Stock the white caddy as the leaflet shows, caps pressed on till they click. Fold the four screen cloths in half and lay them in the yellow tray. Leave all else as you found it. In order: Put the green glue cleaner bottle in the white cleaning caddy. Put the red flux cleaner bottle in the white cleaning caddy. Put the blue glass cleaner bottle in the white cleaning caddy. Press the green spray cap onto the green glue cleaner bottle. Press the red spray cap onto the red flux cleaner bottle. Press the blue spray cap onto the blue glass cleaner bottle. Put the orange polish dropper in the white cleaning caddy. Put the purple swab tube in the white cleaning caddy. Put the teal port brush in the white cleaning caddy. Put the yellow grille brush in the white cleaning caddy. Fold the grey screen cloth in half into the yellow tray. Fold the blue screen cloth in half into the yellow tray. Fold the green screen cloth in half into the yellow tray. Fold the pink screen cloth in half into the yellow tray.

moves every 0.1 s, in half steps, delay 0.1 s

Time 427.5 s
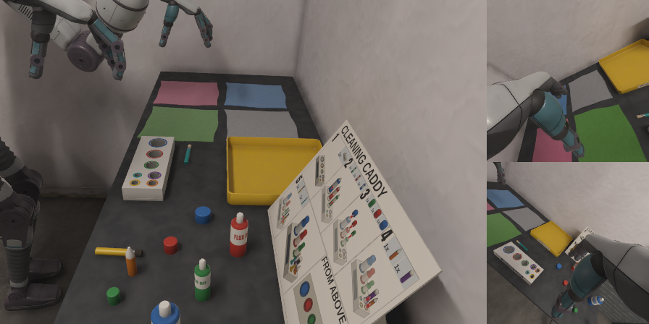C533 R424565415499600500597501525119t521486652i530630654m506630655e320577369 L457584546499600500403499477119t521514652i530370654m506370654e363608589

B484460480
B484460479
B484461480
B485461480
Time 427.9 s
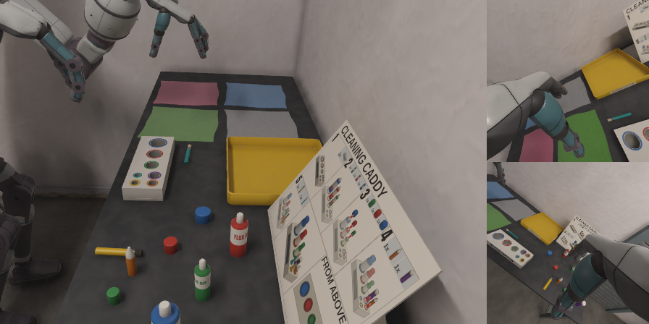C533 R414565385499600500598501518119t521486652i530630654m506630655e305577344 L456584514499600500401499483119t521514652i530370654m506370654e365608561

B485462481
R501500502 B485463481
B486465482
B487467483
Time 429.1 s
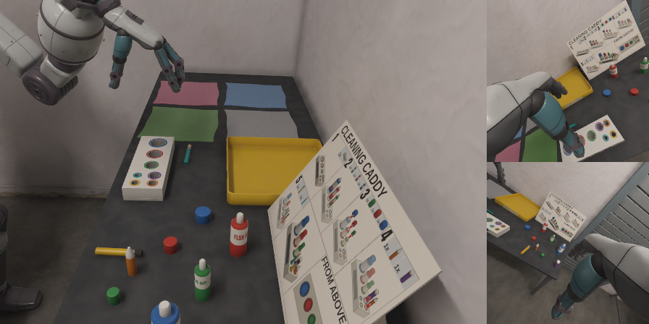C533 R388565331499600500600501505119t521486652i530630654m506630655e275577304 L446584453499600500400499496119t521514652i530370654m506370654e362608511

B496491495
B498494498
hold
hold
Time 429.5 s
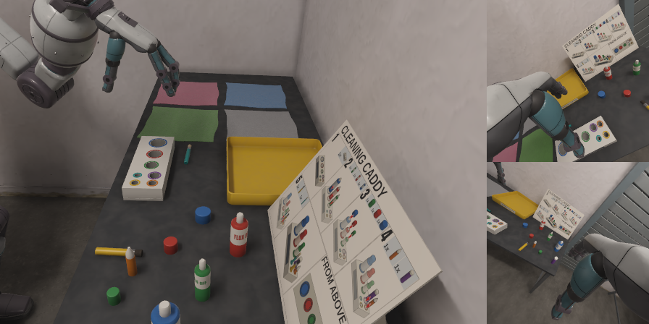C533 R385565327499600500600501504119t521486652i530630654m506630655e272577302 L445584449499600500400499497119t521514652i530370654m506370654e362608508

hold
hold
hold
hold
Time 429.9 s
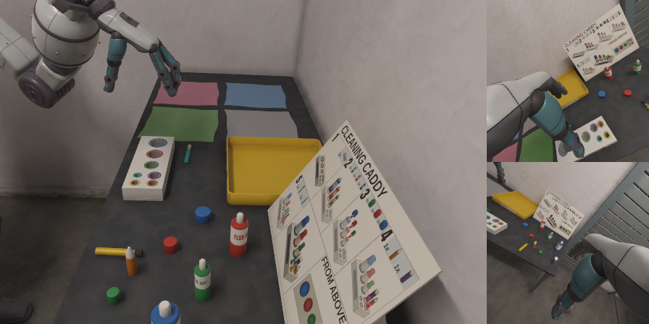C533 R386565328499600500600501504119t521486652i530630654m506630655e272577302 L445584449499600500400499497119t521514652i530370654m506370654e362608508

hold
hold
hold
R517506507t500503501i500497501m500497500 L500508517499506498500e500502536
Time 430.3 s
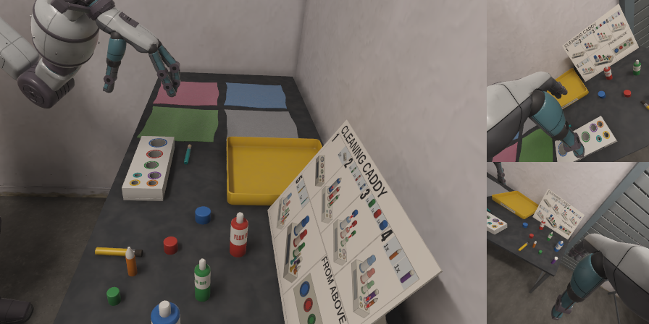C533 R386565328499600500600501504119t521486652i530630654m506630655e272577302 L445584449499600500400499497119t521514652i530370654m506370654e362608508

R539516514t500506501i500493501m500493500 L497516535499510496500e498502575
R559524524t500510501i500490501m500490500 L498528556499516496500e492502613
R574526531t500510500i500490500m500489500 L498532568497520497500e485496634
R581530531t500510500i500491500m500489500 L497536577494522496500e474496638
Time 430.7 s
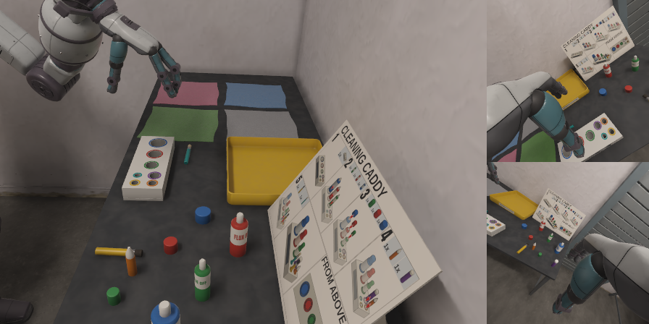C533 R397570332498600500600502504102t522497653i530618655m506620654e278570298 L445589459502600500400502508119t521514652i530370654m506370654e360608529

R581530531t500510500i500491500m500490500 L494536576494522496500e457506614
R578532530t500511500i500490500m500490500 L493538572494524496500
R578530530t500511500i500490500m500490500 L494534570496522495500
R566526526t500510500i500490500m500490500 L496532561497518497500
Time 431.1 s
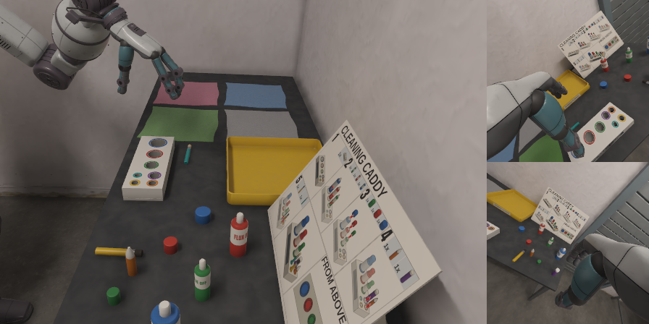C533 R414577338498600499600502504076t522510653i530606655m506606654e289555292 L444597474506600496403507524119t521514652i530370654m506370654e350610550

R556520521t500507500i500497500m500498500 L499526551497514497500
R550518521t500499500m500499500 L499520545497514497500
R543518515t499500500i500499500m500497500e533472497 L497520539497512499500
R536514511t500504500i500496500m500498500e533530510 L497516535499510498500
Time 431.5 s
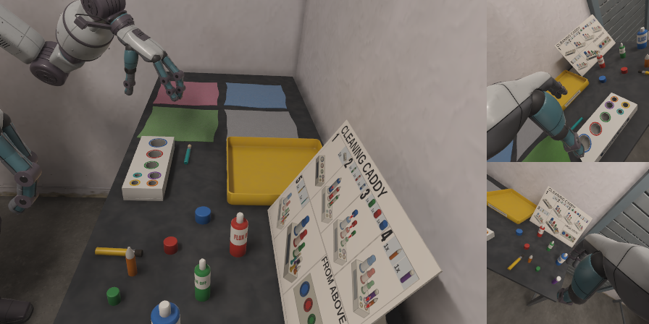C533 R423580342498600499600502504067t522514653i530602655m506603654e296542289 L443601483507600494406509533119t521514652i530370654m506370654e344611558

R534514514503500497500t501517498i500488499m500495499e536566519 L497516528499510498500
R534512512t500501500i500499500m500499500e538572523 L499514528497508499500
R534512512e538562523 L500514530497508499500
R544518518i500505500 L497522541499512496500
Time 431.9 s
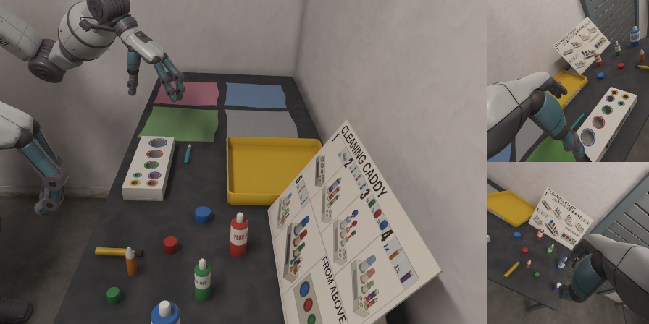C533 R430583344499600501600501504055t522522653i530596655m506599654e303552293 L443604489508599493409510539119t521514652i530370654m506370654e339611564

R564522525 L497528558498518494500
R576530531 L497536571496522495500
R581530533499502498500 L498536575496522495500
R581532533e580566559 L498536573496522495500
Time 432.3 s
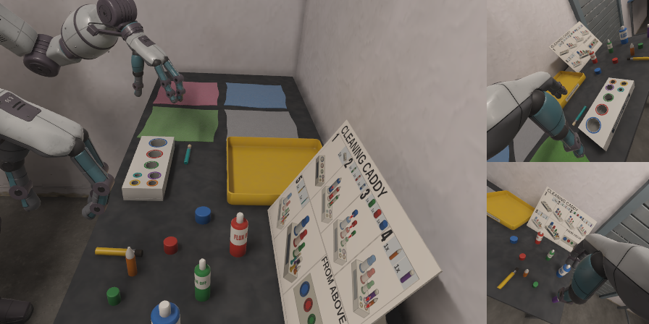C533 R444589350499600501600501504062t521517653i530599655m506599654e317565300 L442610501511599490415514551119t521514652i530370654m506370654e331610574

R580532530e577560562 L495536572497522497500
R580532530 L496536573497522497500
R580528530 L498534573496522495500
R578534530 L496538573496522495500
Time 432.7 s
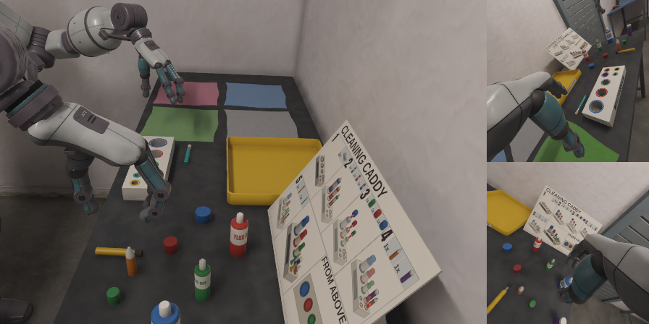C533 R463596357499600501600501503062t521517653i530599655m506599655e337578316 L442619518512598486427519566119t521514652i530370654m506370654e319606587

R577538528 L496538573496522495500
R572542526 L496534573496522495500e477490520
R563554523 L497536571496522495500
R553560518 L497534565497520497500
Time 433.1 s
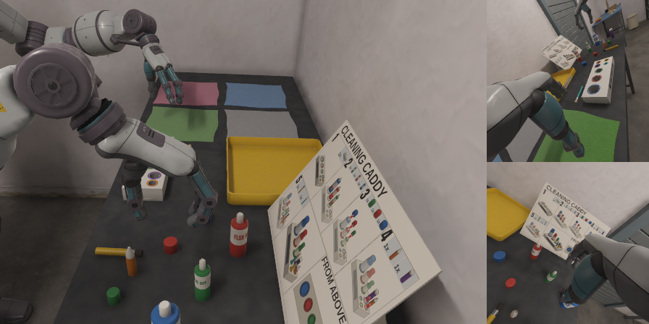C533 R477604363499600500600501503062t521517653i530599655m506599655e347581324 L441625532514597481438523575119t521514652i530370654m506370654e315604592

R543558513 L497530558499518496500
R531548510 L497522547499514498500
R521534505 L498516532499510498500
R511520502 L500510519
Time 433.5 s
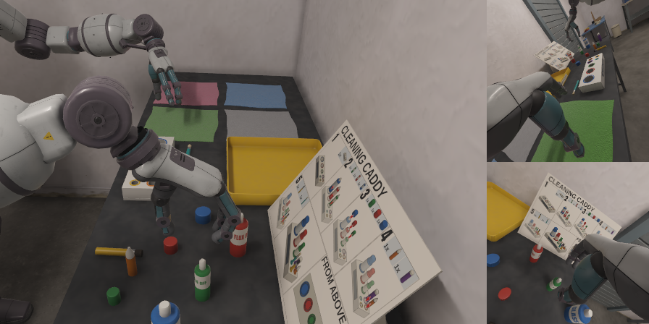C533 R486616366499600500600501503062t521517653i530599655m506599655e353585333 L440631544514596478449526582119t521514652i530370654m506370654e313602594

R504510501 L498504507500502500500
hold
hold
R499502498t500502500
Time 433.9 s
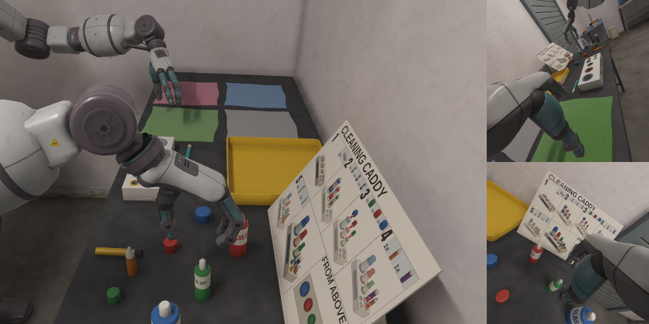C533 R486617366500600500600500503062t521517653i530599655m506599655e353585334 L440632544514596477450527582119t521514652i530370654m506370654e313602594

R501512497t500505500i500496500m500496500
R502526499i500498500m500499500
R502542499t501513498i500492499m500496499
R503550497t500501500i500498500m500498500
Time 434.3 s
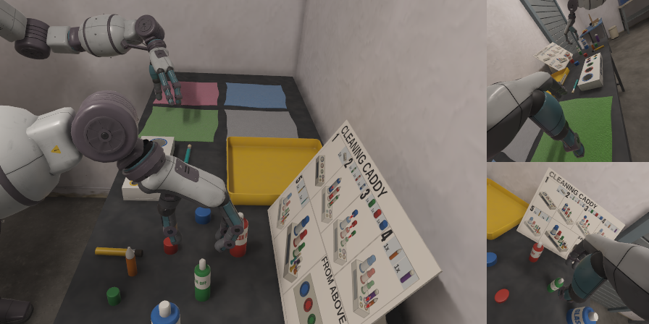C533 R486622366500600500600500503052t521523653i530595654m506597654e352587334 L440632544514596478450526582119t521514652i530370654m506370654e313602594

R503554497t500506500i500495500m500496500
R503552497t500495501i500501501m500499501
R503548497499502498500i500501500
R502540499
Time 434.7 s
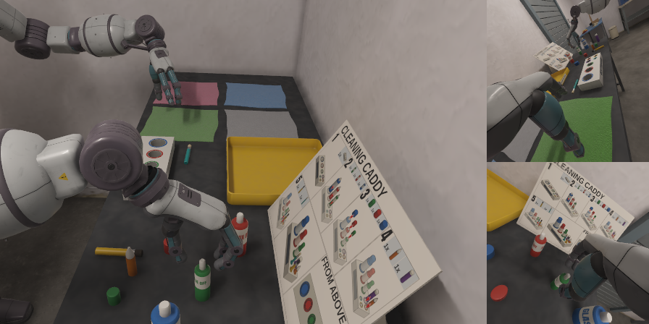C533 R487633365500600500600500503050t522523653i530593655m506594655e351590336 L440632544514596478450526582119t521514652i530370654m506370654e313602594

R502532499
R502520499
R502510499
hold
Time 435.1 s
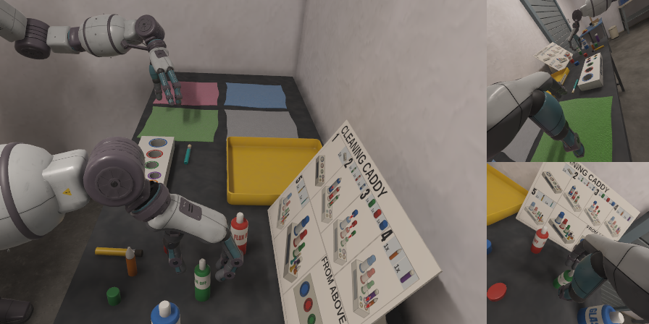C533 R487638365500600500600500502052t522522653i530594654m506594655e351592338 L440632544514596478450526582119t521514652i530370654m506370654e313602594

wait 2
Rt500504500i500497500m500496499
Rt500506500i500495500m500494499
hold
Rt500505500i500496500m500496500
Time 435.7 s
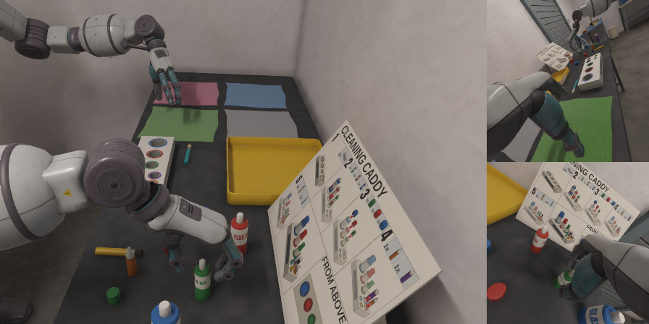C533 R487638365500600500600500502044t522526653i530590654m506590654e351592338 L440632544514596478450526582119t521514652i530370654m506370654e313602594

Rt500504500i500496500m500496500
Rt500504500i500496500m500496500
Rt500504500i500496500m500496500
Rt500504500i500496500m500496500
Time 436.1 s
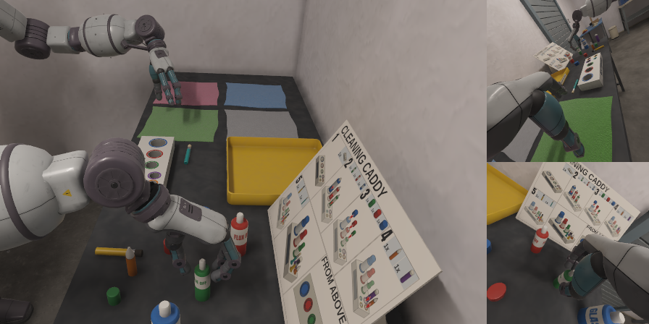C533 R487638365500600500600500502034t522531653i530585654m506585654e351592338 L440632544514596478450526582119t521514652i530370654m506370654e313602594

Rt499505500i500496500m500496500
Rt499505499i500496500m500496500
Rt500505500i500496500m500496500
Rt500504500i500496500m500496500
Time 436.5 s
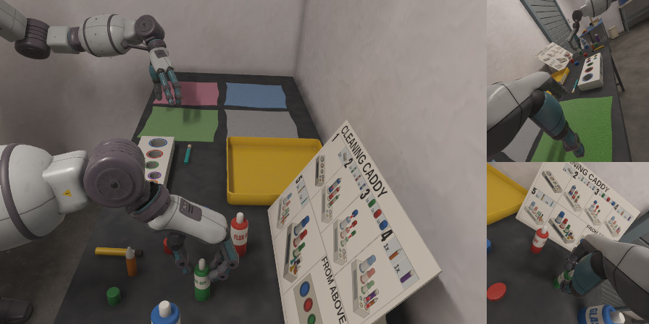C533 R487638365500600500600500502024t521536653i530581654m506580654e351592338 L440632544514596478450526582119t521514652i530370654m506370654e313602594

Rt500499500i501500500m499500500
Rt501506498i500497499m500499499
Rt501513496i500493498m500497498
Rt502517495i499490497m501495498
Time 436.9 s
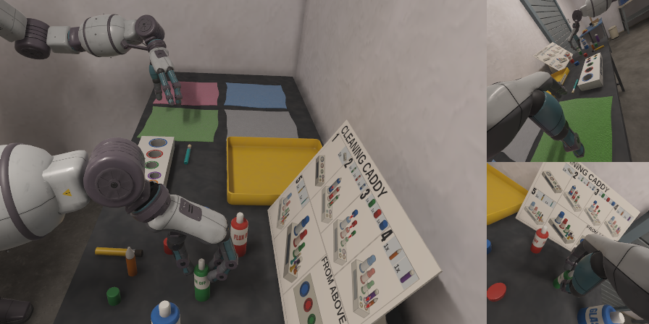C533 R487638365500600500600500502023t521536653i530579654m505580654e351592338 L440632544514596478450526582119t521514652i530370654m506370654e313602594

Rm500494498
Rt501513497
Rt500510498i500493498m500496499
hold
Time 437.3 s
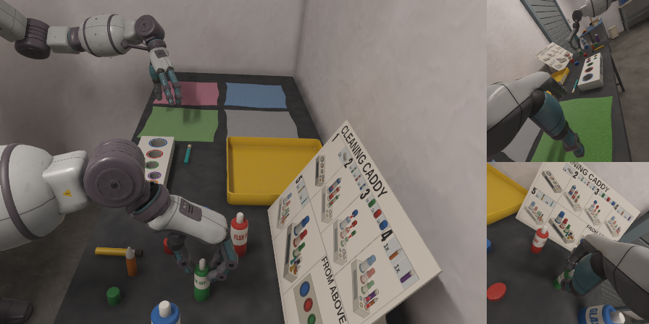C533 R487638365500600500600500502020t522538653i530579654m505579654e351592338 L440632544514596478450526582119t521514652i530370654m506370654e313602594

hold
hold
hold
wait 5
R498480501
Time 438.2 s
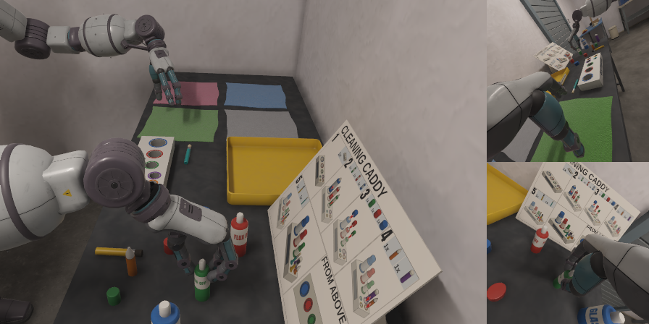C533 R487638365500600500600500502020t521538653i530579654m505579654e351592338 L440632544514596478450526582119t521514652i530370654m506370654e313602594

R498458501
R499436503t501511497
R496430508501498502500
R490438520e509478489
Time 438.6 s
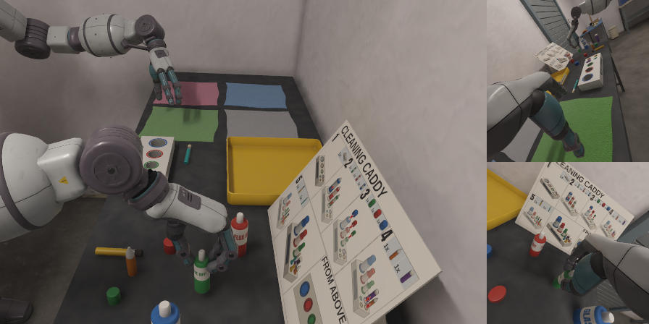C533 R487630365501600500600499502020t521538653i530579654m505579654e351590336 L440632544514596478450526582119t521514652i530370654m506370654e313602594

R484454533501500502500t501512497i500492498m501495499
R476474553t501513496m501495498
R470486567t501515496i499490497m501494498
R467496575t501515495
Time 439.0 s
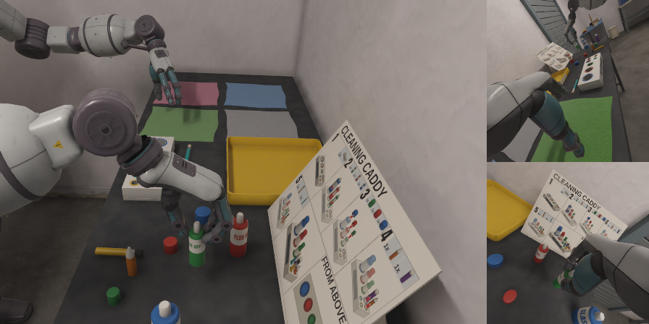C533 R483620374500600500600500503020t521539653i530578654m506579654e352589336 L440632544514596478450526582119t521514652i530370654m506370654e313602594

R465496578
R464500578
R465500578
R465500578
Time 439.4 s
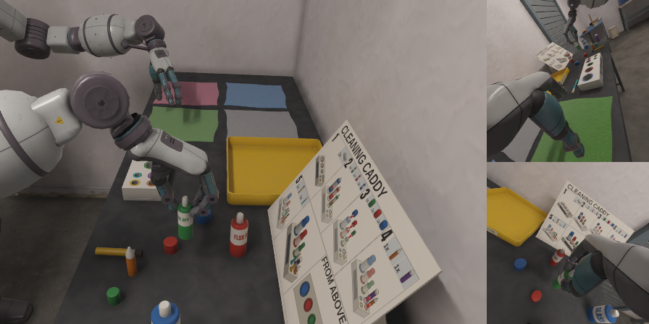C533 R476619390500600500600500503020t521539653i530578654m506579654e351593339 L440632544514596478450526582119t521514652i530370654m506370654e313602594

R465498578
R464500578
R465500578e506516523
R466500579e509514526
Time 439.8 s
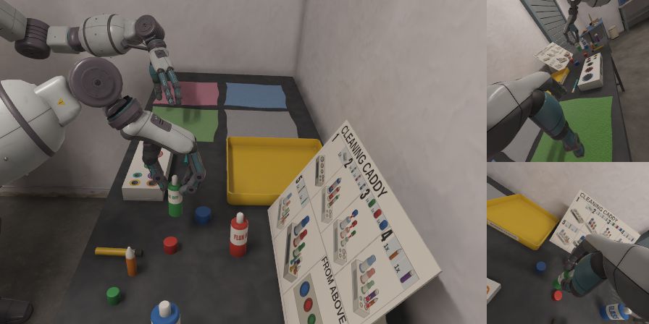C533 R469619405500600500600500503020t521539653i530578654m506579654e351597343 L440632544514596478450526582119t521514652i530370654m506370654e313602594

R465498578
R465498578
R465500578
R465500578
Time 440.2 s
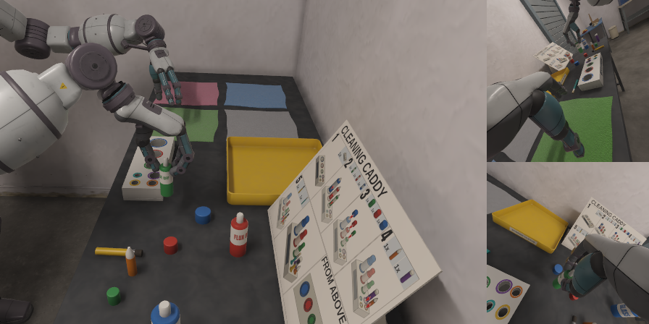C533 R461619423500600500600500503020t521539652i530578654m506579654e353601352 L440632544514596478450526582119t521514652i530370654m506370654e313602594

R465498578
R464498578
R465500578
R465500578e512512542
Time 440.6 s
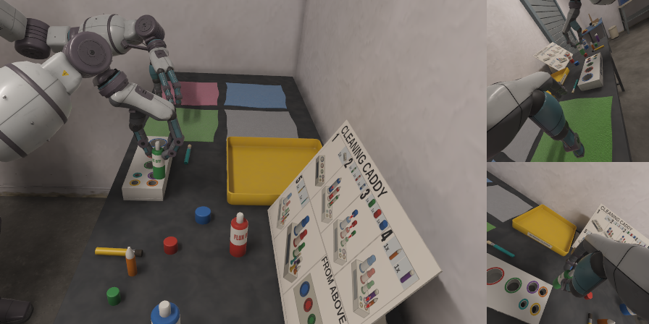C533 R454618438500600500600500503020t521539652i530578654m506579654e354604358 L440632544514596478450526582119t521514652i530370654m506370654e313602594

R465498578e515512543
R465498576e513512549
R467504575e509514550
R475514555
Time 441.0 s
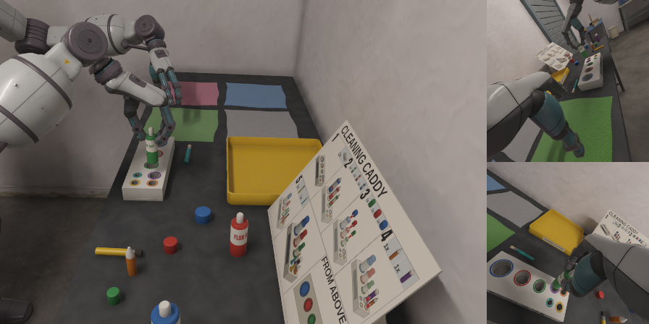C533 R447618454500600500600500503020t521539652i530578654m506579654e357608368 L440632544514596478450526582119t521514652i530370654m506370654e313602594

R486528532
R494534513
R501526502
R500516500
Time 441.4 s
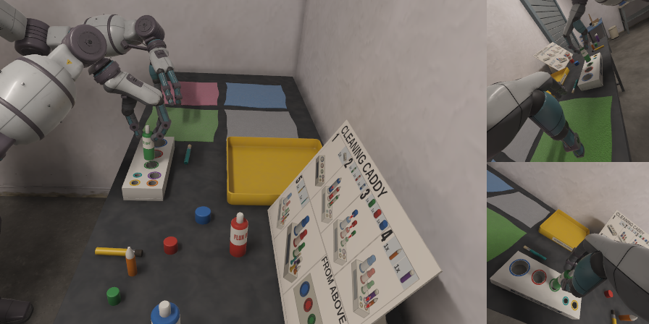C533 R443623463500600500600500503020t521539652i530578654m506579654e356610374 L440632544514596478450526582119t521514652i530370654m506370654e313602594

R500508500
R500502500
hold
hold
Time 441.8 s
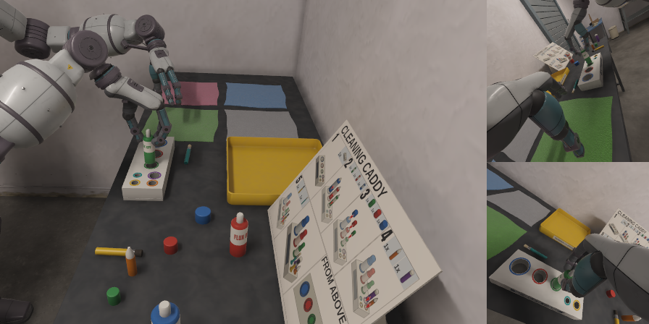C533 R443625463500600500600500503020t521539652i530578654m506579654e355611373 L440632544514596478450526582119t521514652i530370654m506370654e313602594

R502502499501500497500
R502506499
R502508499499500498500
R502510499499500498500
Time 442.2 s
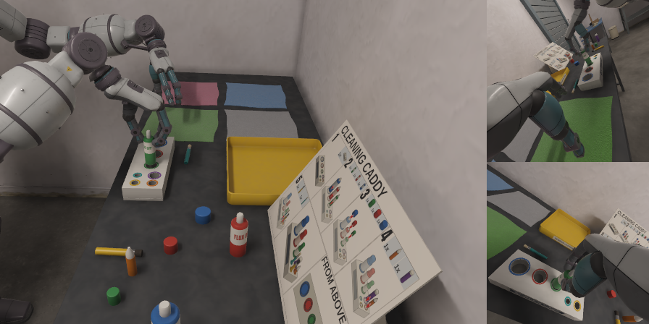C533 R443626463501600501600499503020t521539652i530578654m506579654e354611373 L440632544514596478450526582119t521514652i530370654m506370654e313602594

R500512500m500493497
R500512500
R500510500
R500510500
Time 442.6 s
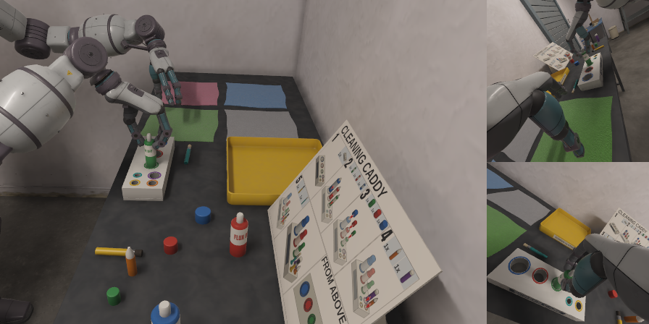C533 R444628462501600500600499503020t521538653i530578654m506579654e353612373 L440632544514596478450526582119t521514652i530370654m506370654e313602594

R500512500
R500512500
R500512500
R500512500
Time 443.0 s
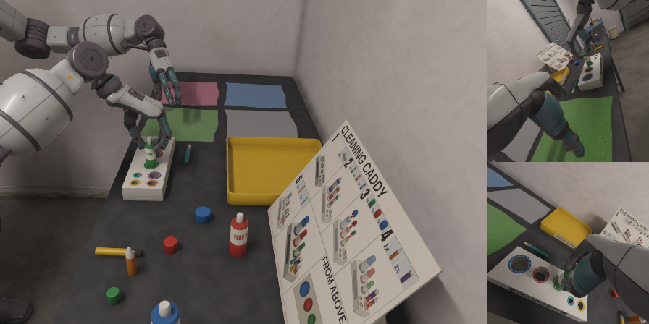C533 R444631463501600500600499503020t521538653i529578654m506579654e352613373 L440632544514596478450526582119t521514652i530370654m506370654e313602594

R500512500
R500512500
R500510500
R500510500
